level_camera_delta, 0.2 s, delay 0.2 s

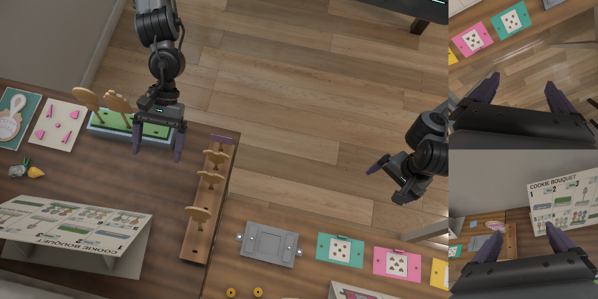R -153 856 321, -16 63 -76, -98 0 20, 90. L 430 972 276, -10 99 0, -67 -7 74, 94. Base. Camera 1194, 1 93 36, 100 -1 0

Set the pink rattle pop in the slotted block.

R567553446498502500500 L500500500500500500500 B500500500
